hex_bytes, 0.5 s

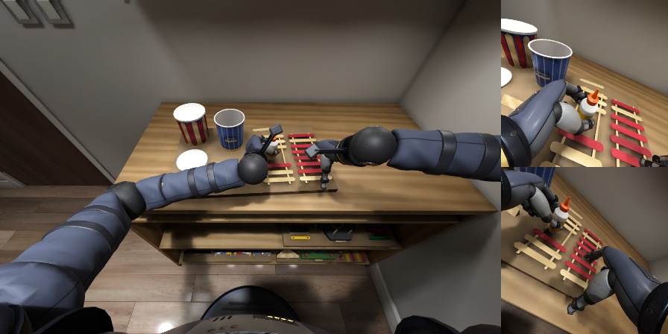R 205 432 353, 0 100 0, -6 0 100, 96, tips 15 -12 123, 23 106 124, 6 106 125, -10 40 66, -21 39 60. L 73 442 458, 63 60 48, 61 0 -80, 30, tips 15 -23 125, 24 -67 125, 6 -69 125, -10 -40 59, -21 -39 53. Base. Head 1 50. Camera 522, 0 77 64, 100 0 0

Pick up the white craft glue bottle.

80080080080080080000080080080080080080080080080080080080080080080093D74E5869285AFC97D7B8008008008008008008008008007F57F87EF7FB7F27F7800800800800800
